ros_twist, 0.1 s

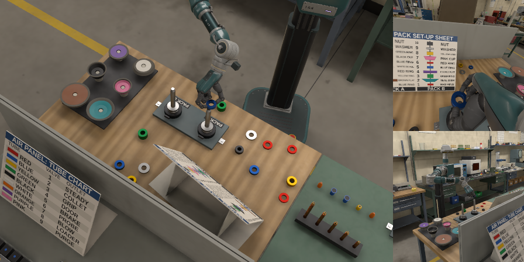R 587 -313 1050, 39 30 -87, 63 -78 1, 21, tips 17 21 107, 17 71 108, 6 45 63, -10 43 56, -22 42 51. Base. Camera 1586 -187 2506, -51 -9 -85, -23 97 4

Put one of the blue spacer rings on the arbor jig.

twist: {linear: {x: 0.000, y: 0.003, z: -0.025}, angular: {x: 0.00, y: 0.00, z: 0.00}}
gripper: {position: 0.006}
thumb: {thumb_x: 0.000, thumb_y: -0.020, thumb_z: 0.006}
index: {index_x: 0.000, index_y: 0.015, index_z: 0.005}
middle: {middle_x: 0.000, middle_y: 0.000, middle_z: 0.000}
ring: {ring_x: 0.000, ring_y: 0.000, ring_z: 0.000}
little: {little_x: 0.000, little_y: 0.000, little_z: 0.000}
cmd_vel: {linear: {x: 0.000, y: 0.000}, angular: {z: 0.00}}
